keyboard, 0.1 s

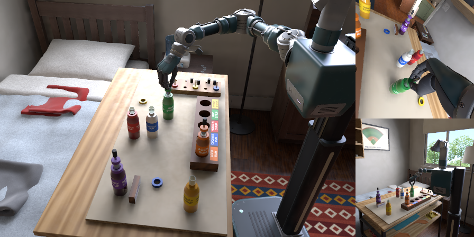R -29 742 1147, -3 100 -2, -70 -3 -72, 5, tips 14 35 124, 23 56 124, 6 55 123, -10 40 62, -21 39 56. Base. Camera 934, 1 63 78, 100 -2 0

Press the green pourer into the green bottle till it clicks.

> x5 ring 0 0 -2
